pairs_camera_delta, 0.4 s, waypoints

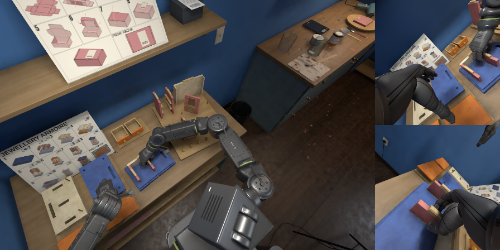R -215 206 1020, -4 52 86, -76 54 -36, 31, tips 12 17 104, 20 61 105, 5 61 105, -9 34 51, -18 34 46. L -310 280 783, -3 53 85, 60 69 -40, 81, tips 13 10 103, 18 -89 104, 3 -90 105, -11 -90 102, -24 -88 86. Base. Camera 1069, 4 -53 -85

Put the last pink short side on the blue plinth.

R: position x=+1 y=-8 z=-12 grip=+1 thumb thumb_x=+0 thumb_y=-1 thumb_z=+0 index index_x=+0 index_y=+0 index_z=+0 middle middle_x=+0 middle_y=+0 middle_z=+0 ring ring_x=+0 ring_y=-1 ring_z=+3 little little_x=+0 little_y=-1 little_z=+4 | L: position x=+0 y=+0 z=+0 rotation rx=+0.0 ry=-0.1 rz=+0.0 | base forward=+0 left=+0 turn_left=+0.0
